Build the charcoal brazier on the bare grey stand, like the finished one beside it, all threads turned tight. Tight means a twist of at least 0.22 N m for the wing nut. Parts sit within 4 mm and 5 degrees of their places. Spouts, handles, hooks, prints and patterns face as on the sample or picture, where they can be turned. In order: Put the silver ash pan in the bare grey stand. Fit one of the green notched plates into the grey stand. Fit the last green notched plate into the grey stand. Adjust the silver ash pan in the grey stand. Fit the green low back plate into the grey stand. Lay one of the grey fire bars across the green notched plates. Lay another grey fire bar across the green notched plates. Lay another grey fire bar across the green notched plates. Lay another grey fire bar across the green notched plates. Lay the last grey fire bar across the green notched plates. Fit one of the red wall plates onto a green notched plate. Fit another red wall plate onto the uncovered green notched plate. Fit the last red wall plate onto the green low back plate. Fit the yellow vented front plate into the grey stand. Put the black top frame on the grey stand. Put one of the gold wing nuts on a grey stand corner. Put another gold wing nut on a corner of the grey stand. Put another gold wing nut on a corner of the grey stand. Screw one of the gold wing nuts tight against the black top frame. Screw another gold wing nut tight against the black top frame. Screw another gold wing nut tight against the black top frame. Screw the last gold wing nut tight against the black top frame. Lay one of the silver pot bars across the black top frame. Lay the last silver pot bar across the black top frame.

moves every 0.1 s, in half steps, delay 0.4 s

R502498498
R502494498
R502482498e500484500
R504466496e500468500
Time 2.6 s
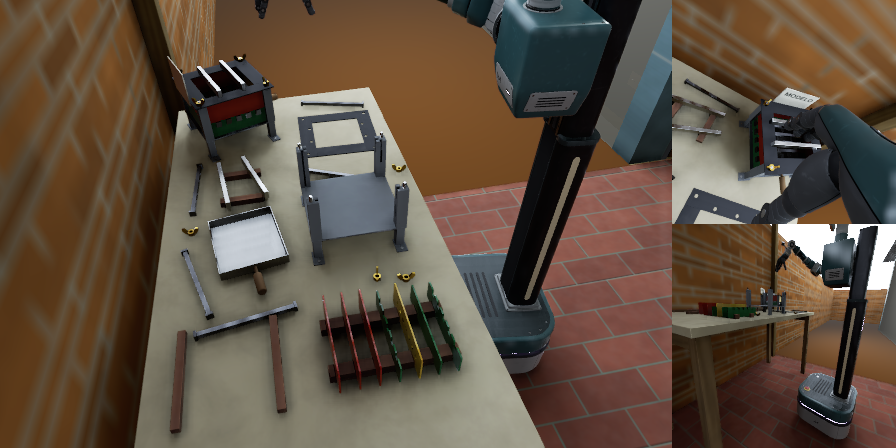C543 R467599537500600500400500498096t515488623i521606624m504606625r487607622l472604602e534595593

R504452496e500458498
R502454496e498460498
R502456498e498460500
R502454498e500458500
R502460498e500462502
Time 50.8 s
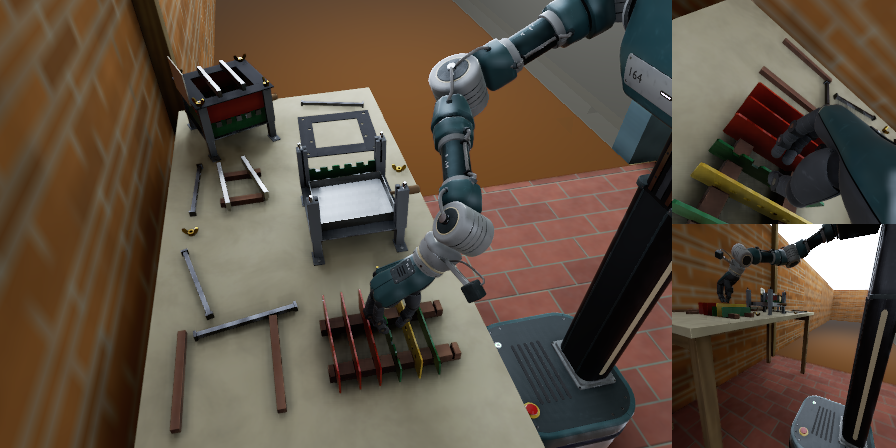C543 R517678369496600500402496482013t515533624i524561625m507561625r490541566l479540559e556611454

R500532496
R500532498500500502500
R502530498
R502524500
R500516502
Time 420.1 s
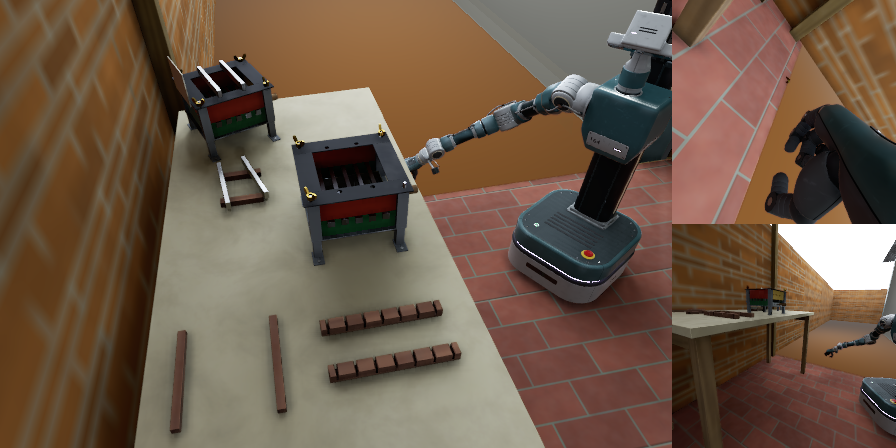C543 R564846682488596524402491484014t517526606i517568608m506544574r490540566l479539559e667761675

R502542498e498542498
R502538498e498540500
R502534500e500540502
R500526500e502538504
R500516498e502526504
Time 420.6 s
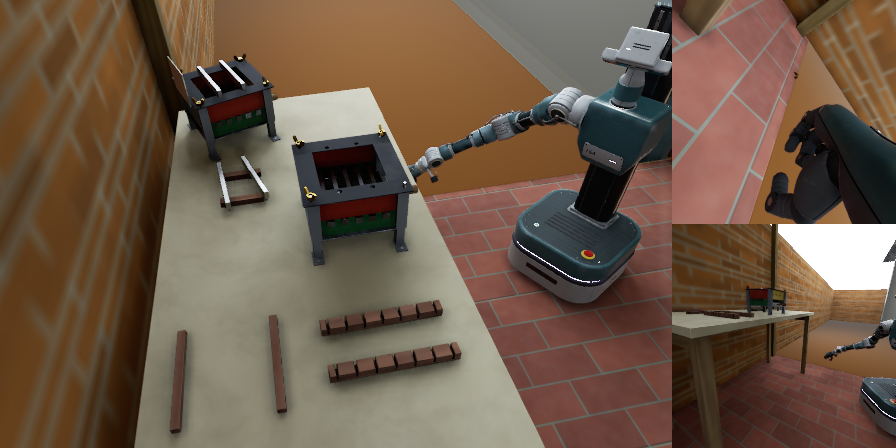C543 R564856682488596524402491484014t517526606i517568608m506544574r490540566l479539559e667772675

hold
hold
hold
hold
hold
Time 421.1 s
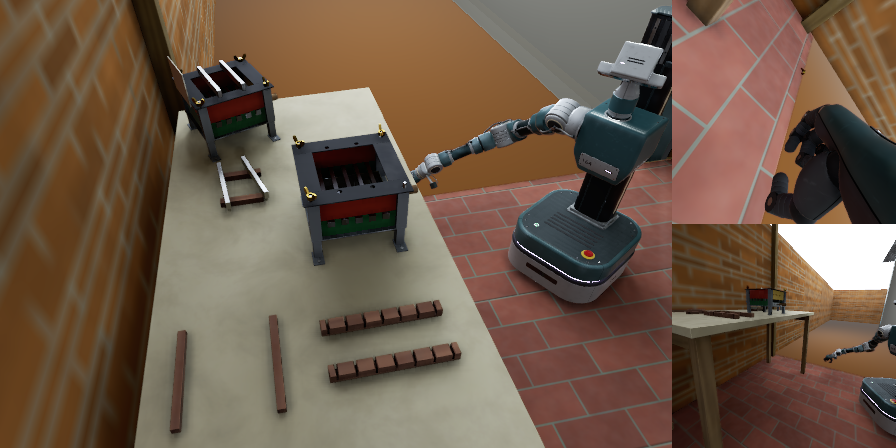C543 R564865682488596524402492484014t517526606i517568608m506544574r490540566l479539559e667782675

B502499500
B508496500
B516491500
B524486500
B532482500
B539478500
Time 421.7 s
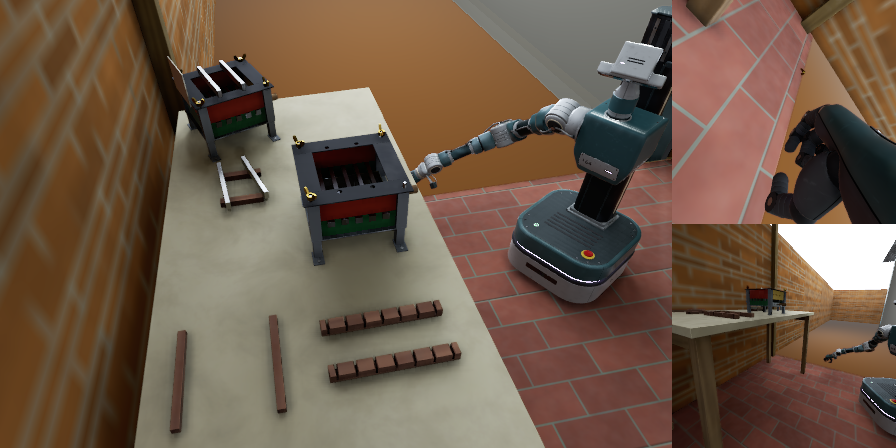C543 R564864682488596524402491484014t517526606i517568608m506544574r490540566l479539559e667782675

B544475501
B549472501
B553470500
B557468500
B559467500
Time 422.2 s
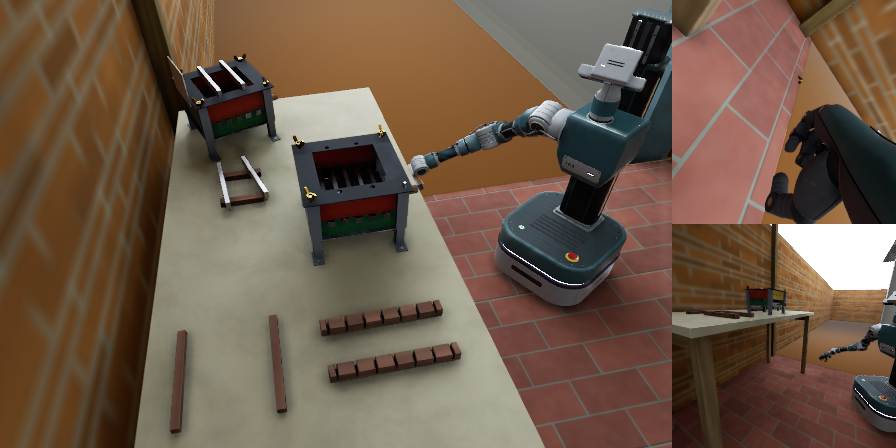C543 R546864679488596524402491484014t517526606i517568608m506544574r490540566l479539559e652782673

B561466501
R502500500 B561465500
B561466500
B559467500
B556468501
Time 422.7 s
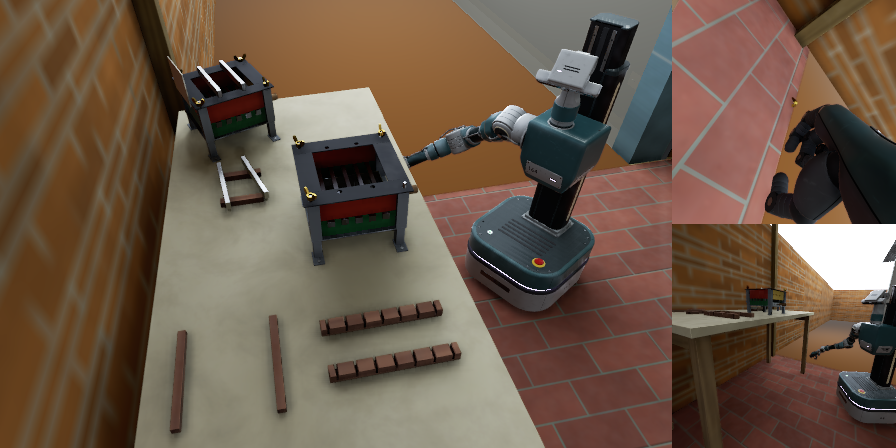C543 R512865673488596524402491484014t517526606i517568608m506544574r490540566l479539559e619782667

B552470501
B548473500
B543476500
B537479500
B530483500
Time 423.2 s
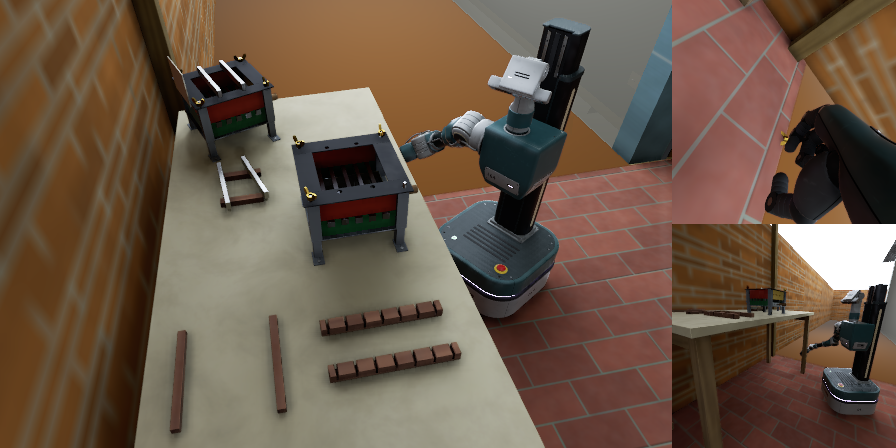C543 R476865666488596524402492484014t517526606i517568608m506544574r490540566l479539559e582782661

B523487500
B515492500
B507496500
hold
hold
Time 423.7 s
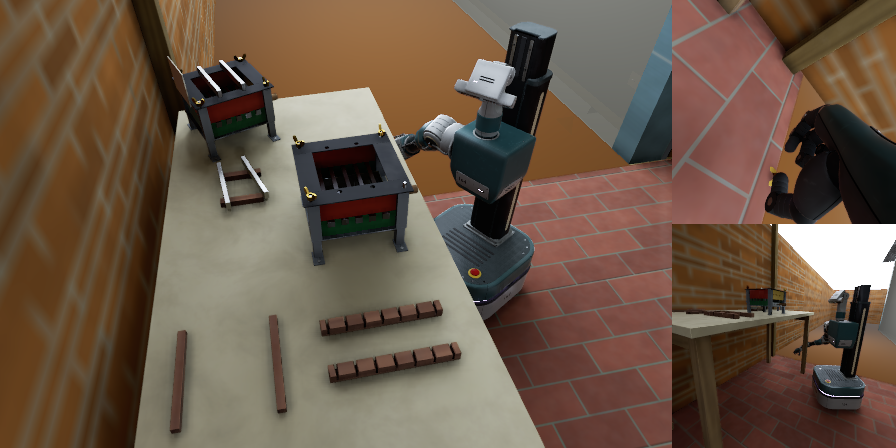C543 R452865662488596524402492484014t517526606i517568608m506544574r490540566l479539559e557782656

hold
hold
R506496500510496501500t500499501i500501500
R510492501520492502500t499493501i499507500
R516488501528490502500t498490501i499510500
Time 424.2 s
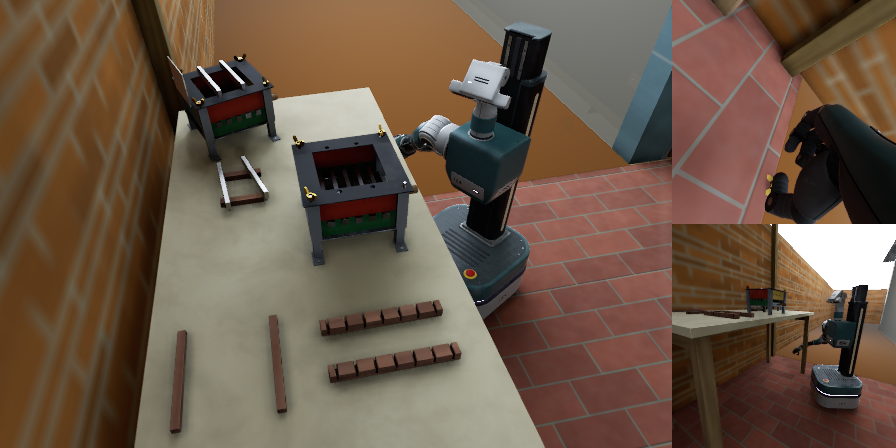C543 R450865662488596524402491484014t517526606i517568608m506544574r490540566l479539559e552782655

R518486503532488503500
R520486504536488503500t500496500
R518486503536486505500
R518486503536486507500
R518488505534486507500
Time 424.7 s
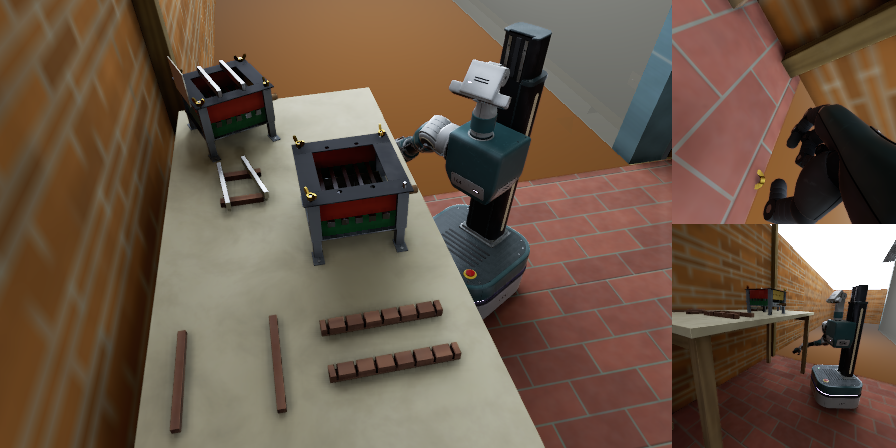C543 R452863663485591538403494476026t516519607i516575608m506544574r490540566l479539559e556785654

R518490503528488506500
R512492503522492504500
R506496500512496503500
hold
hold
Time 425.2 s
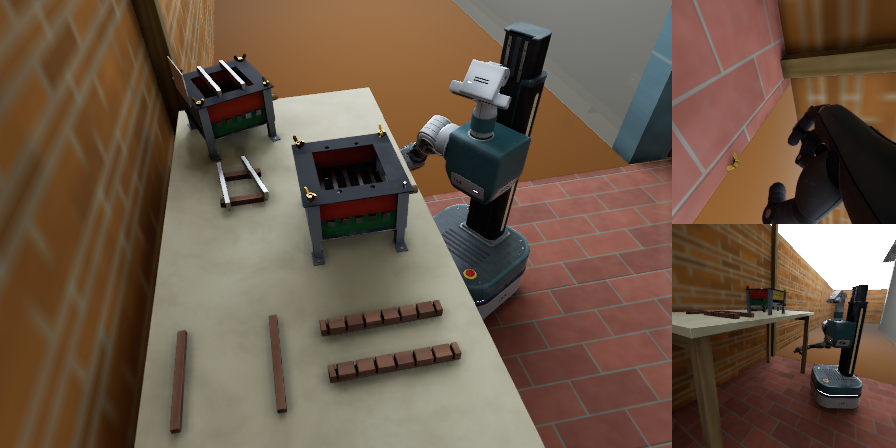C543 R456859665474575561407499463029t516516607i516578608m506544574r490540566l479539559e566791651

R500498500
hold
hold
R500500502
R500500504
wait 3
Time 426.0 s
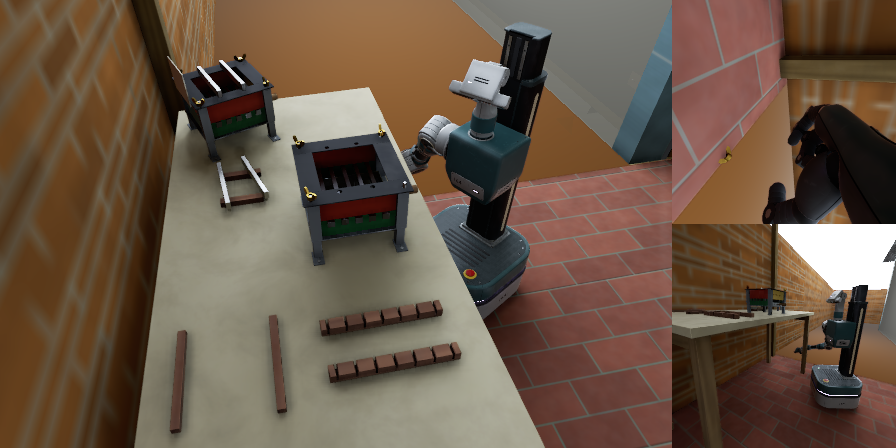C543 R457858665471570566408500460029t516516607i516578608m506544574r490540566l479539559e570793649

B500497500
B503488500
B507474501
B511463501
B512459501
B510463500
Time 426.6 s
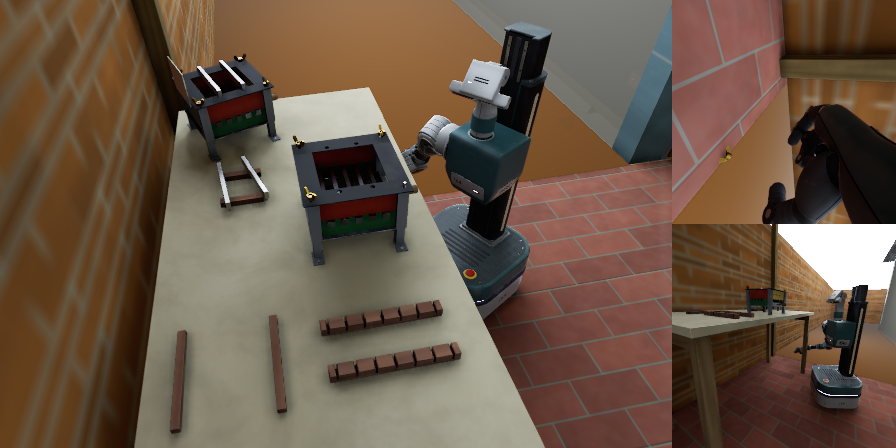C543 R457858666471570566408500460029t516516607i516578608m506544574r490540566l479539559e569793649

B507475500
B503490500
hold
hold
hold
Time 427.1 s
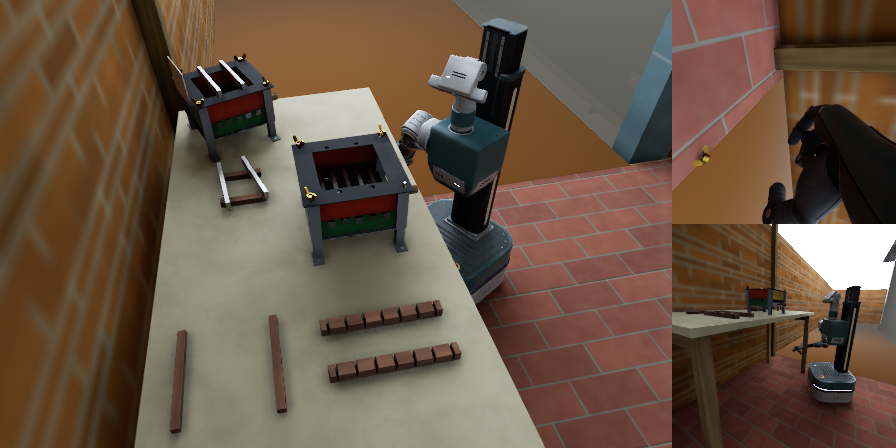C543 R442859676471570566408500460029t516516607i516578608m506544574r490540566l479539559e554793659

hold
hold
hold
R500500500
R500506500e498508500
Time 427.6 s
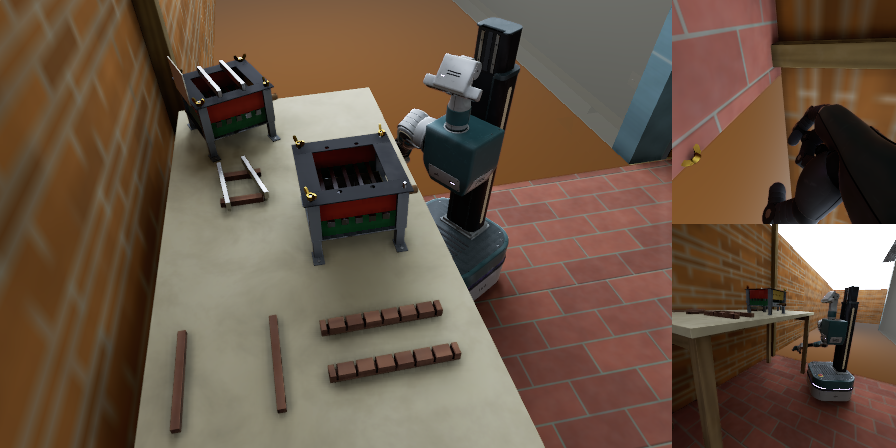C543 R440858677471570566408500460029t516516607i516578608m506544574r490540566l479539559e552793661

R500520500e498522500
R502534500e500536500
R502546500e498544498
R500554500e497548492
R500548498e496546494
R500540498e498542498
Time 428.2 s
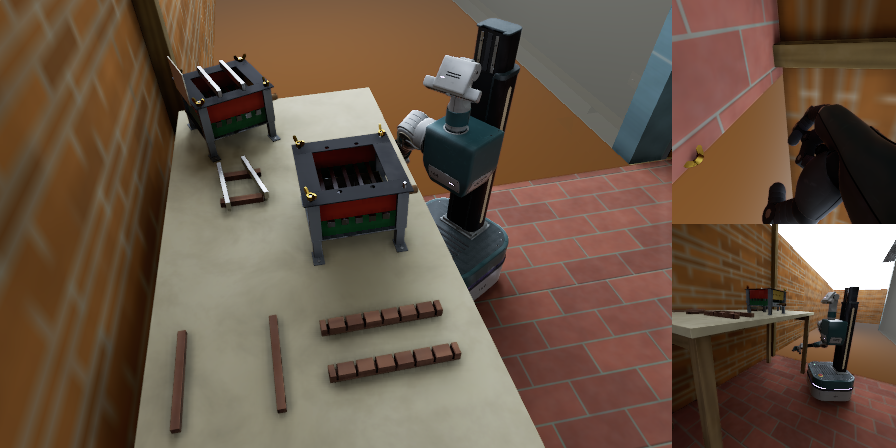C543 R440861677471570566408500460029t516516607i516578608m506544574r490540566l479539559e552795661

R500538500e498540500
R500538500e498540500
R500538500e498540500
R500538500e500540500
R500538500e500540502
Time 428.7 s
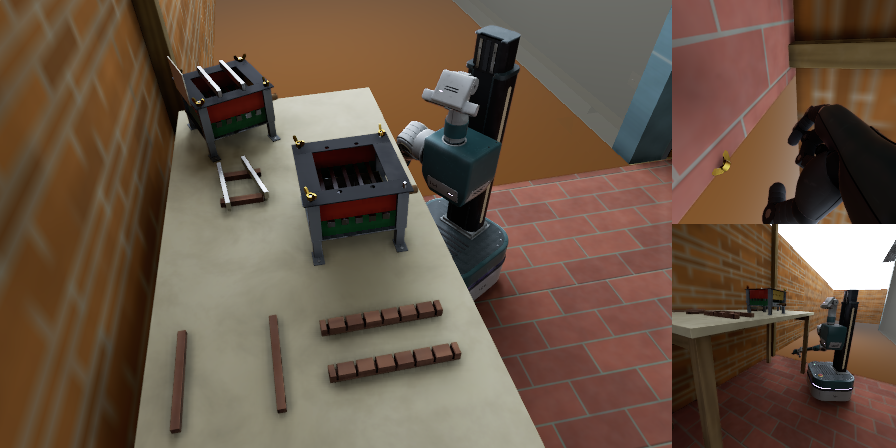C543 R440874677471570566408500460029t516516607i516578608m506544574r490540566l479539559e552807660

R500534500e500540504
R500528500e501536508
R500516500e502522506
hold
R500498500
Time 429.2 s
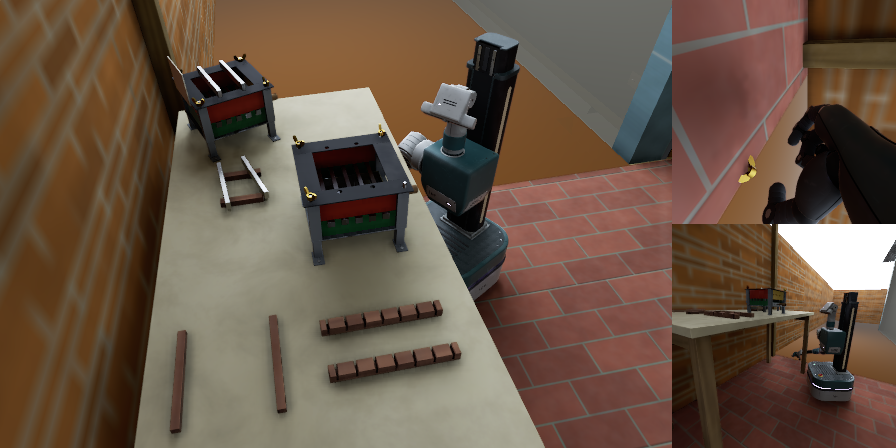C543 R440885677471570566408500460029t516516607i516578608m506544574r490540566l479539559e551818660

hold
hold
R497508512498498500500
R492516523498494500500
R488520527498492498500
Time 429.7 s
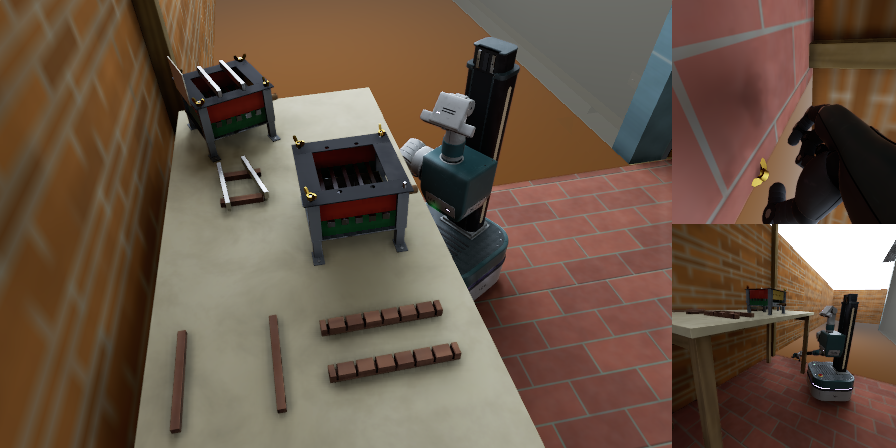C543 R440888677471570566408500460029t516516607i516578608m506544574r490540566l479539559e552823661

R488520527498492498500
R488520527498494500500
R490520527498494500500
R492518519
R497516512498496500500
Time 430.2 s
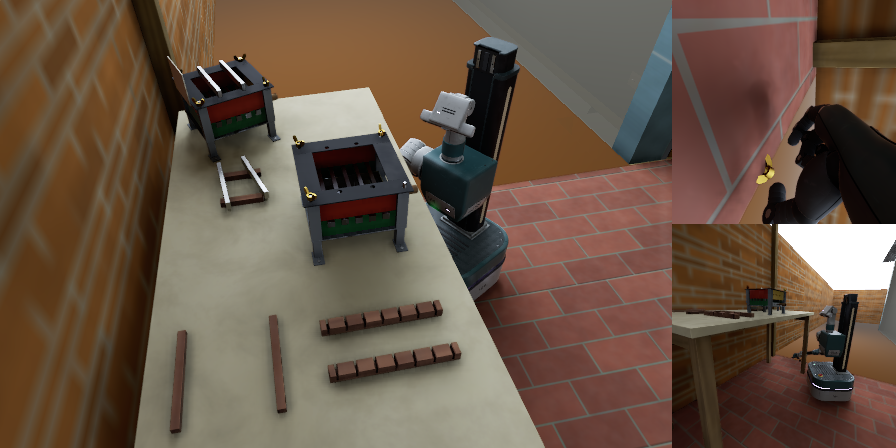C543 R438891681470571564410500457029t516516607i516578608m506544574r490540566l479539559e549821663

R500514504
R500514502500500500500
R500514498
R500512498
hold
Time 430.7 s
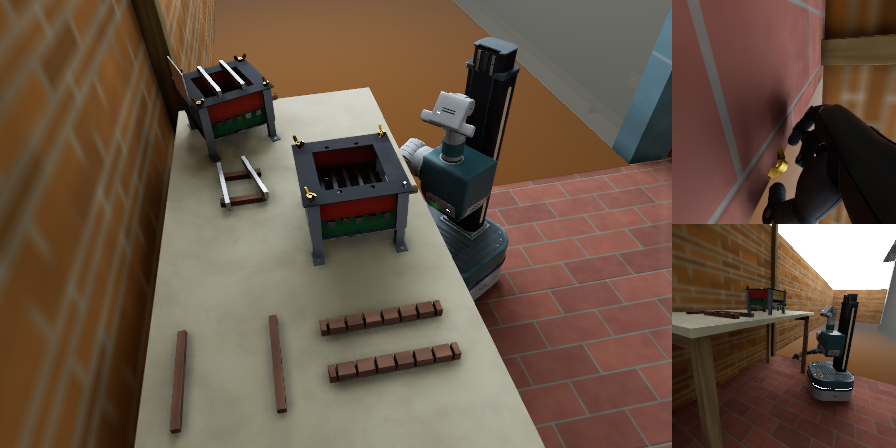C543 R435897687467572561412500453029t516516607i516578608m506544574r490540566l479539559e542818664

R502508500
Rt502499500i500500499
hold
hold
R502502500t503499500
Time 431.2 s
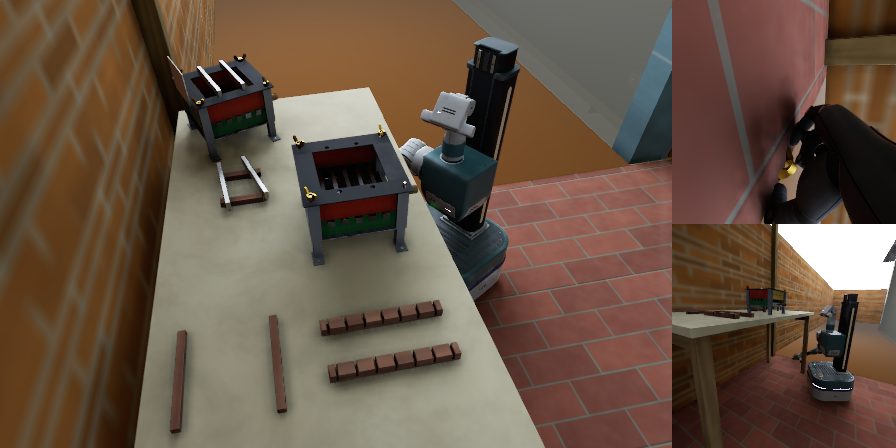C543 R435899687467572561412500453029t514516607i516578607m506544574r490540566l479539559e541819662

R504498498500502500500t504499500
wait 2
Rt503499500
hold
Rt502502500i500498501
Rt501505500i500495501
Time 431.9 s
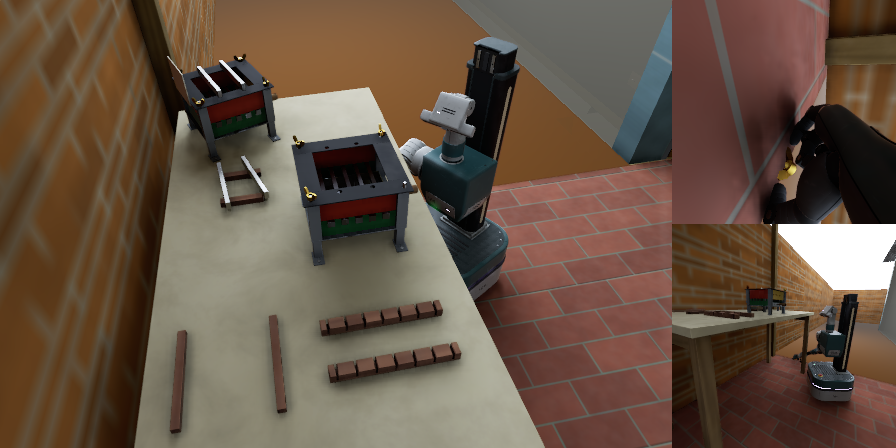C543 R435899687468572561412500453029t516516607i516578607m506544574r490540566l479539559e541819662

hold
Rt502506500i501495500
Ri501495500
Ri501495500
Rt501500500i500499500
R502500500t500500499i500498498m500500499r500500499
Rt500501499i500497498m500500497r500500497l500500497
Rt501502499i501496499
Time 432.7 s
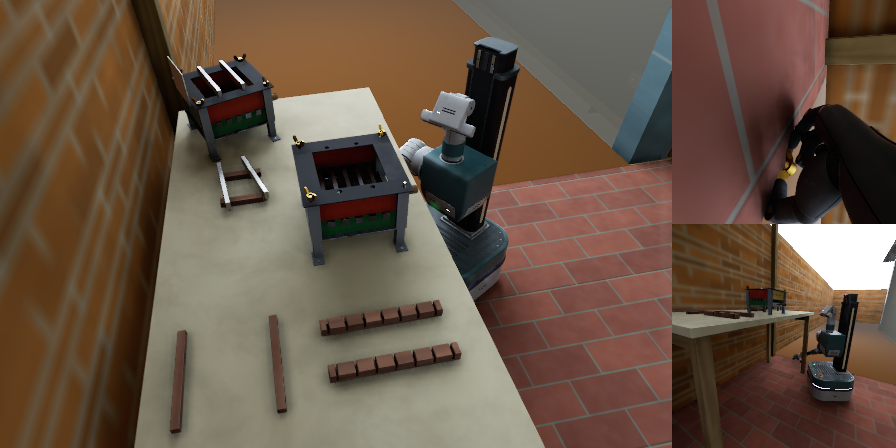C543 R436899687468572561412500453022t516521607i517572608m506544574r490540566l479539559e542820662

Rm500500497r500500497
Rm500500497r500501498l500501498
Rr500501498
hold
hold
hold
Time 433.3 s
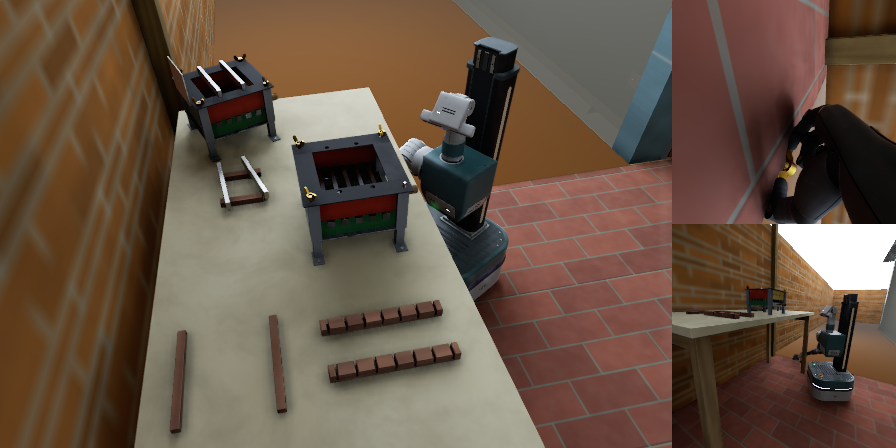C543 R436899687468572561412500453020t516522606i517570607m506544571r490540563l478539557e542820662

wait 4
R500492500m500500499r500501499
R500486500t500502500i500496499l501500499
R498482500t500501499i500497499
R500482500t499501499
R500482498
R500484498
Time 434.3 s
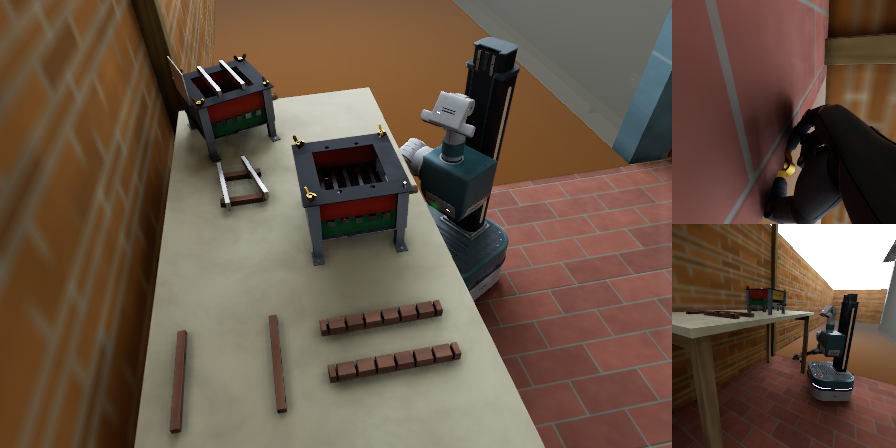C543 R436898687468572561412500453020t517522606i517570608m506544568r490541561l478540555e542819663

R500490500
hold
hold
hold
hold
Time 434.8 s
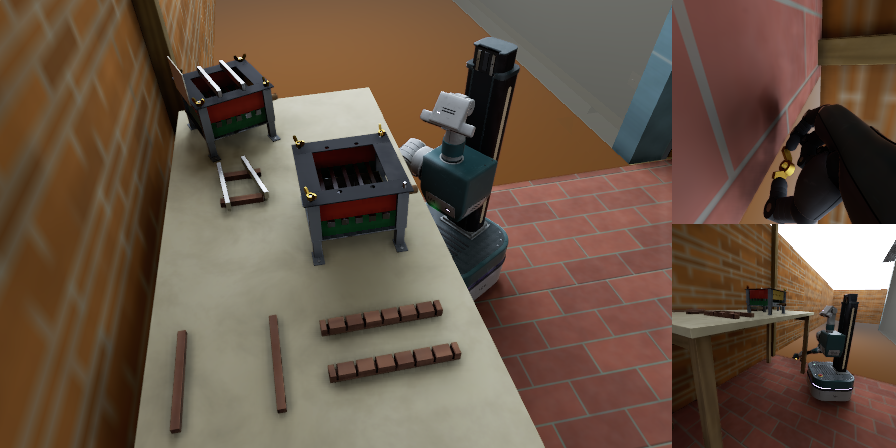C543 R436894687468572561411500453020t516522606i517570608m506544568r490541560l479540554e544817666

R500486500
R500472500
R500466498
R502466500
R500468500
R500470500
R500482500
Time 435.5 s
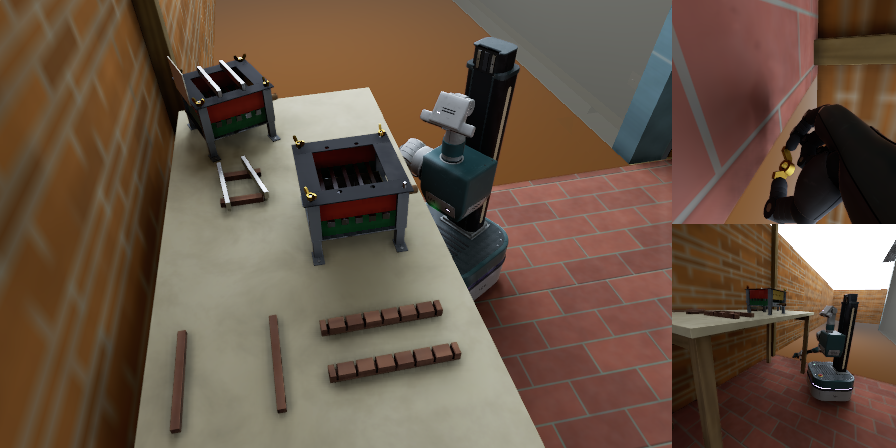C543 R436890687468572561412500453020t516522606i517570608m506544568r490541560l479540554e544815668

hold
hold
B499501500
B496503500
B489507500
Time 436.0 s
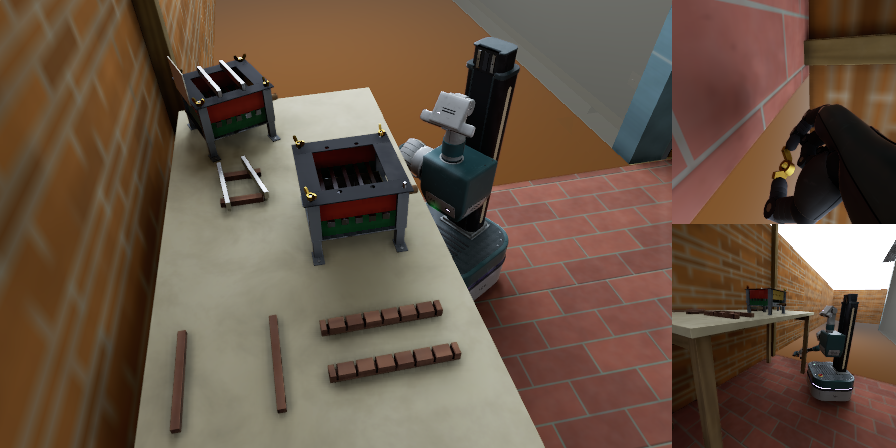C543 R436884687468572561411500453020t516522606i517570608m506544568r490541560l479540554e546811672

B480512500
B471517499
B463521499
B457524499
B452527500
B447530499
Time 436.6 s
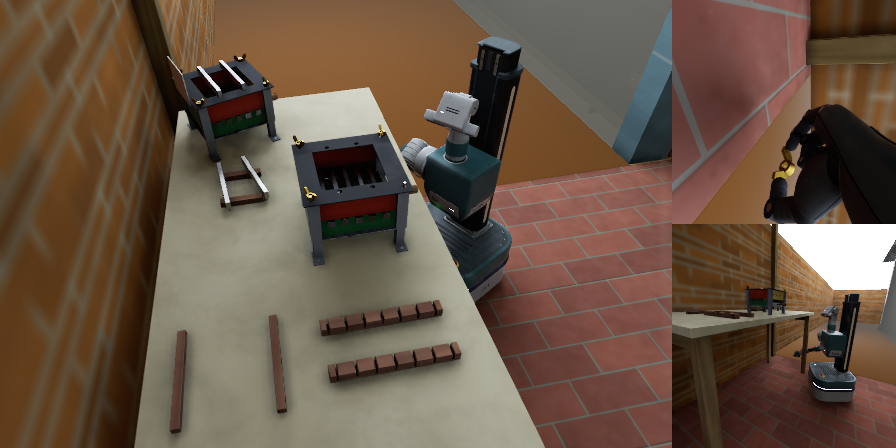C543 R441884687468572561411500453020t516522606i517570608m506544568r490541560l479540554e551811672

B443532499
B441534499
B440534499
B440534499
B441534499
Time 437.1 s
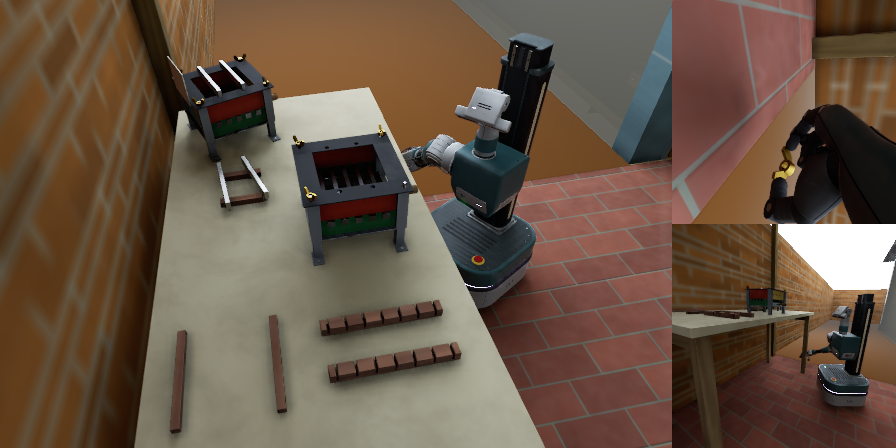C543 R464884692468572562411500454020t516522606i517570608m506544568r490541560l479540554e578811677

B443533499
B446531499
B451528500
B457524500
B463521500
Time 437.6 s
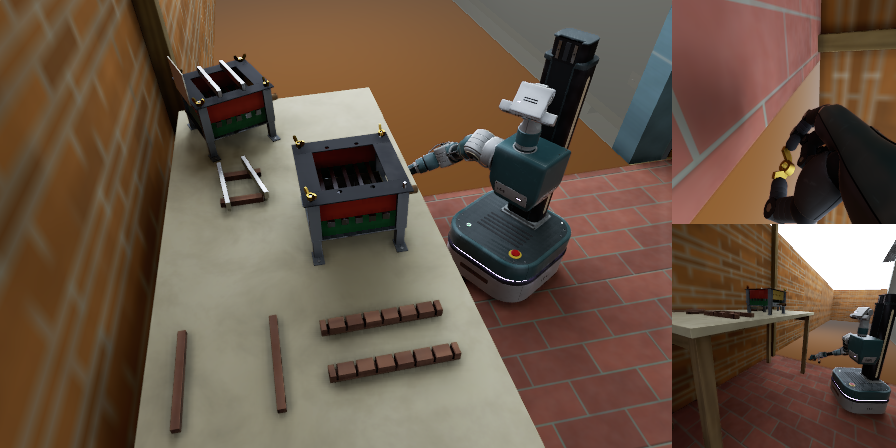C543 R505884699468572562411500454020t516522606i517570608m506544568r490541560l479540554e615811684

B470517499
B477513500
B486508500
B494504500
hold
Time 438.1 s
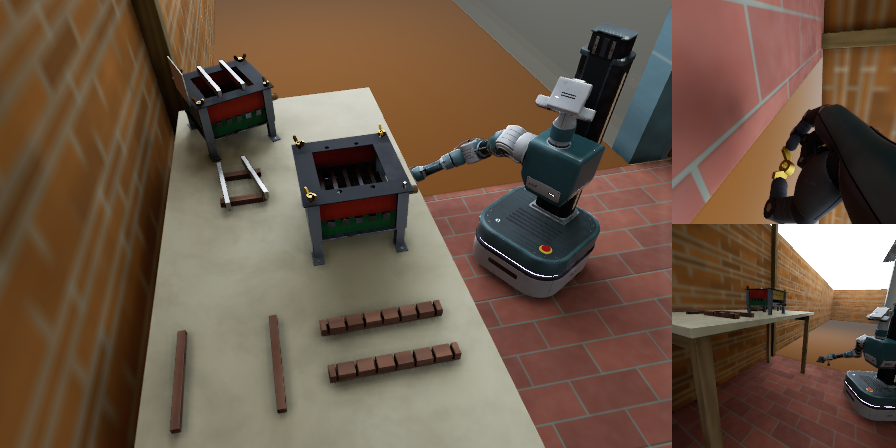C543 R534884704468572562411500454020t516522606i517570608m506544568r490541560l479540554e644811689

hold
hold
hold
hold
R500496500
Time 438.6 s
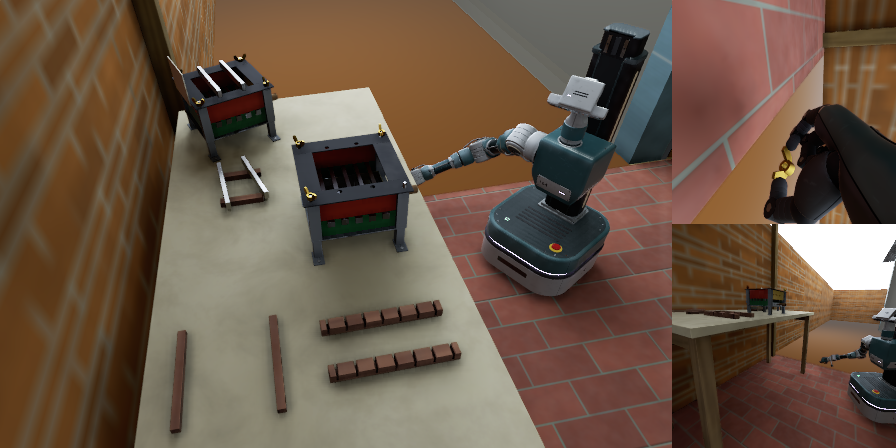C543 R542884706468572562411500454020t516522606i517570608m506544568r490541560l479540554e652811690

R500490500e498492500
R500482500e498484498
R500476498e498478498
R500472498e498474498
R500464500e498466498
R500458500e498460498
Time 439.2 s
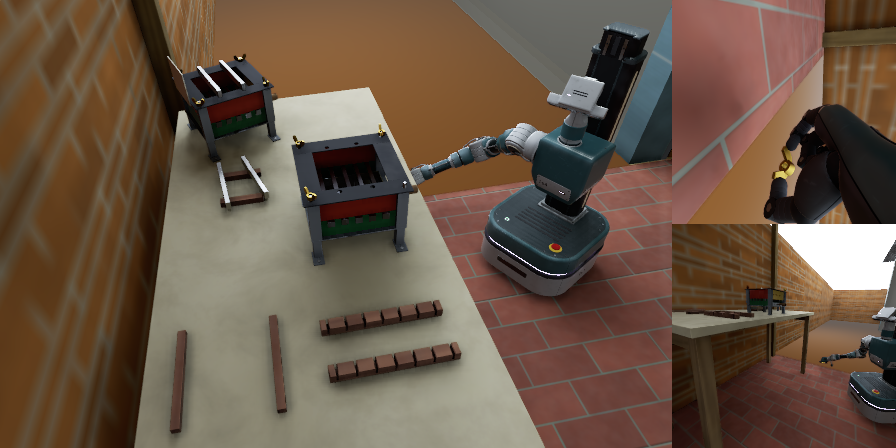C543 R542883706468572562411500454020t516522606i517570608m506544568r490541560l479540554e652810690

R500454500e498456500
R500448500e500452504
R500446500e500452504
R500452500e500454502
R502458500e498458500
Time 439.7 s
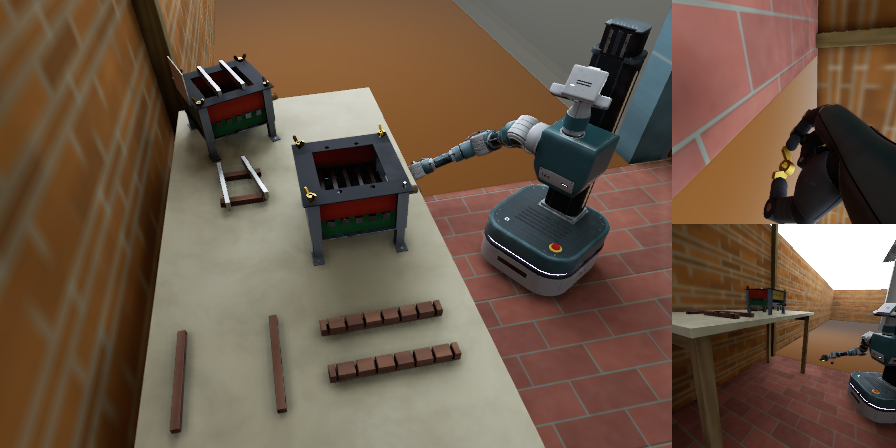C543 R542874706468572562411500454020t516522606i517570608m506544568r490541560l479540554e652802690

R502458500e498460498
R502454500e498458500
R500458500e498460498
R500458500e496460500
R500460498e498460500
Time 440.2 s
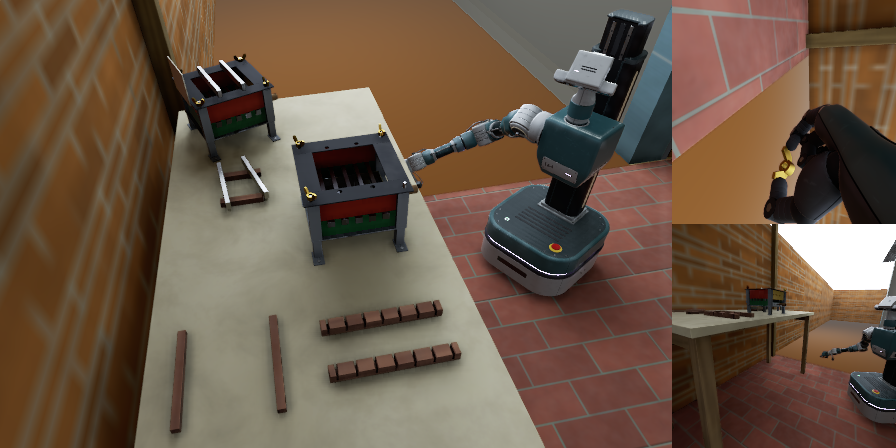C543 R542861706468572562411500454020t516522606i517570608m506544568r490541560l479540554e652790691

R500460498e498460500
R502460500e498462498
R500456500e498460498
R500456500e498458498
R500456500e496456500
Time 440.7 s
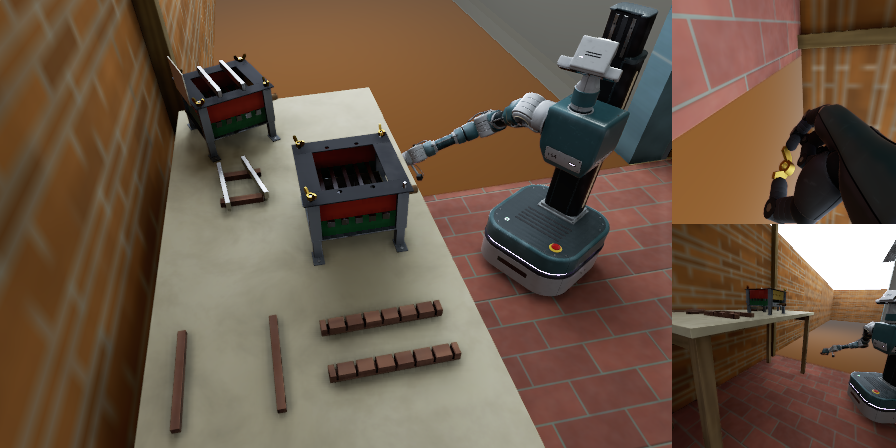C543 R542850706468572562411500454020t516522606i517570608m506544568r490541560l479540554e652778691

R502456500e498458500
R502458498e498460500
R500460498e498460500
R500458500e496460500
R500458500e496460498
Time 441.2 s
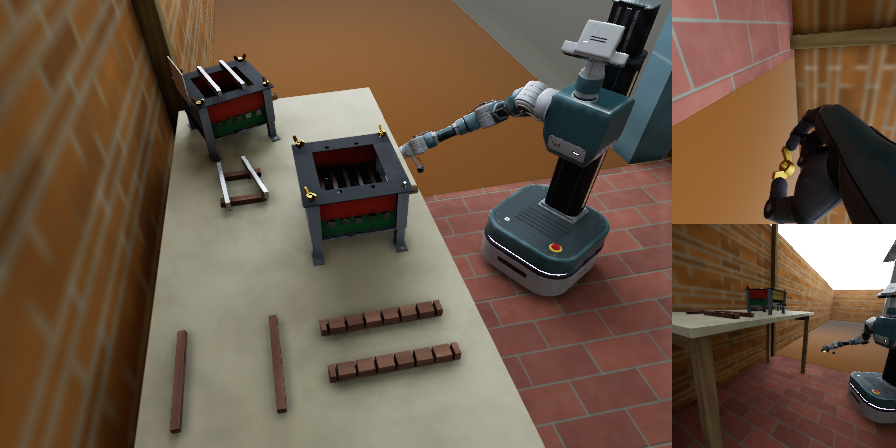C543 R542838706468572562411500454020t516522606i517570608m506544568r490541560l479540554e652767691

R502460500e496460498
R500456498e498458500
R500456500e498458500
R500458500e496460498
R502458500e498458498
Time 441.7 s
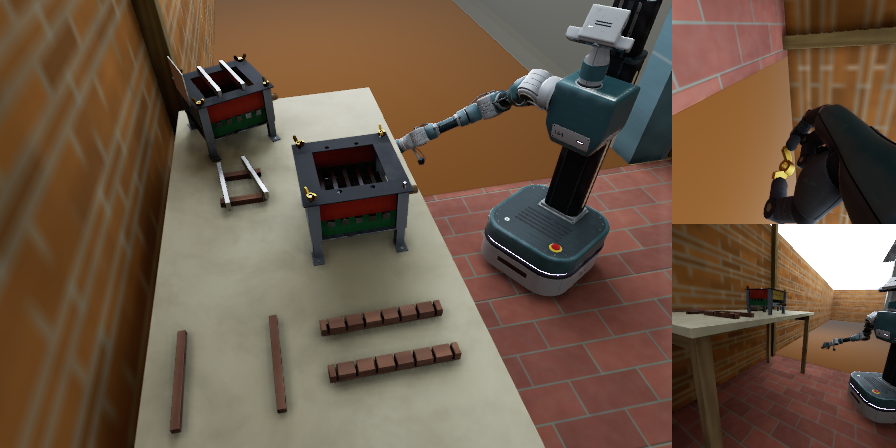C543 R542827706468572562411500454020t516522606i517570608m506544568r490541560l479540554e652756691

R502456498e498456500
R500454498e496456500
R500456500e496458500
R500458500e496460498
R500458500e496458500
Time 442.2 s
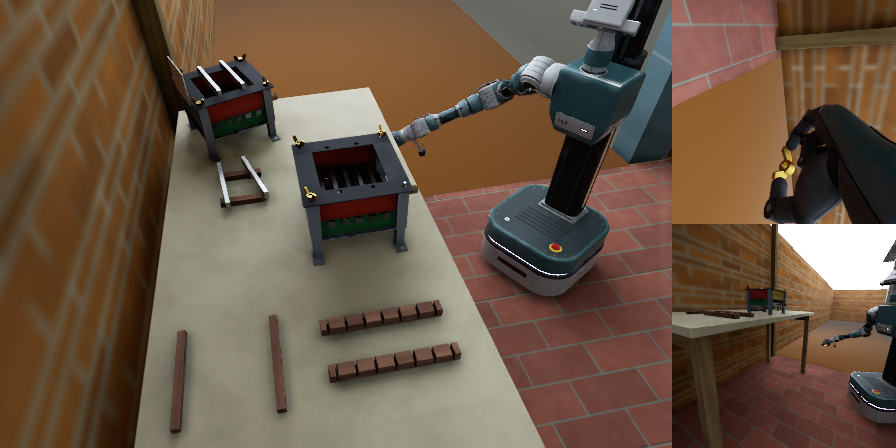C543 R542816706468572562411500454020t516522606i517570608m506544568r490541560l479540554e652745691

R500458498e496460500
R502460498e498462500
R502460498e498462500
R502458500e496460500
R500458500e496460498
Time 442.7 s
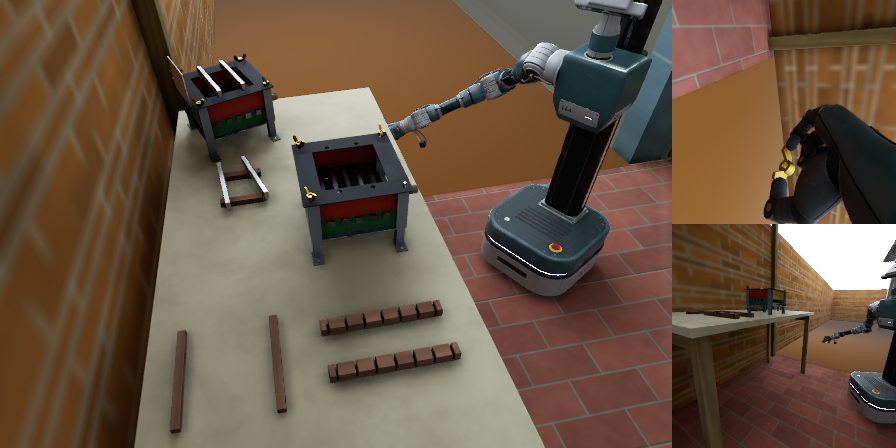C543 R542805706468572562411500454020t516522606i517570608m506544568r490541560l479540554e652734691

R500458500e496460498
R500458498e496458500
R500460498e496460498
R502466498e494464496
R502472500e495470494
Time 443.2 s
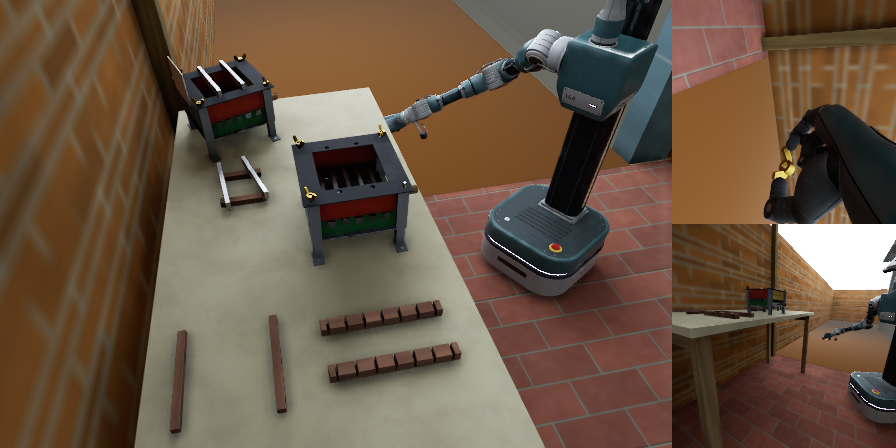C543 R542794706468572562411500454020t516522606i517570608m506544568r490541560l479540554e652723691

R500478500e494478496
R500486498e496486498
hold
hold
hold
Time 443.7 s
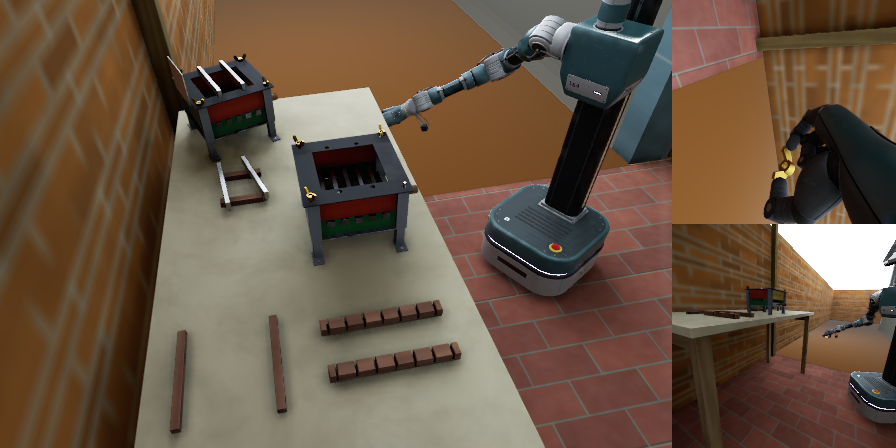C543 R542785706468572562411500454020t516522606i517570608m506544568r490541560l479540554e652713690

hold
R500494498
R500492498
R500486500e496488500
R500478500e496480498
R500472498e496472498
R502468498e496468500
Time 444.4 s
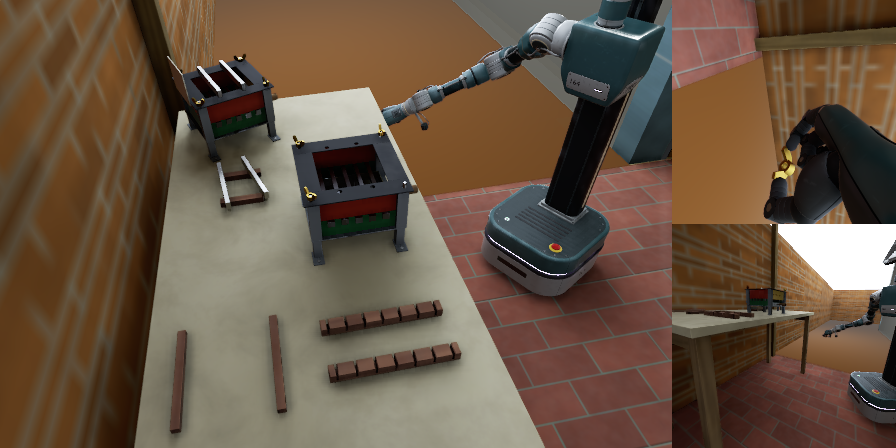C543 R542784706468572562411500454020t516522606i517570608m506544568r490541560l479540554e652711690

R502462498e496462500
R502456498e496458500
R500450498e496454502
R500446500e498452504
R500450500e496454504
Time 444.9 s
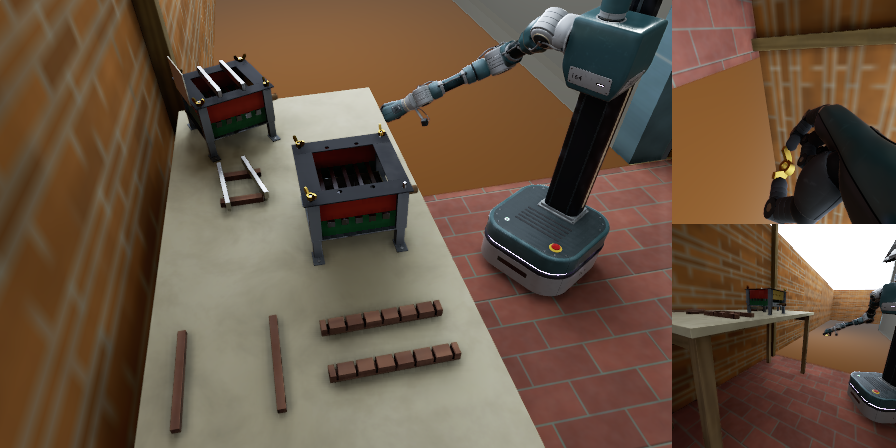C543 R542778706468572562411500454020t516522606i517570608m506544568r490541560l479540554e652706690

R502456500e496458502
R502460498e496460500
R502460498e496460500
R502458500e496458500
R502456500e496456500
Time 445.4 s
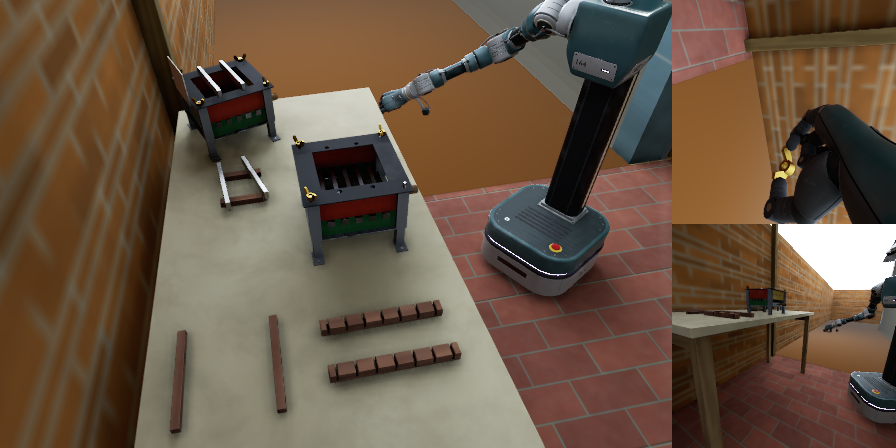C543 R542766706468572562411500454020t516522606i517570608m506544568r490541560l479540554e652694691

R500454498e496456500
R500458498e496458500
R500460498e496460500
R502460500e496462500
R502460500e496460500
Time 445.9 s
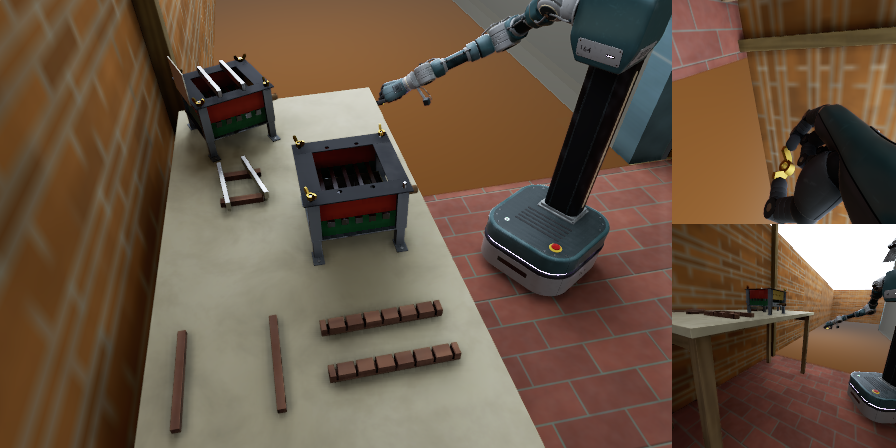C543 R542755706468572562411500454020t516522606i517570608m506544568r490541560l479540554e653682691

R502460498e496460498
R500458498e494460498
R500456498e496458500
R502456498e496456502
R502456498e496458500
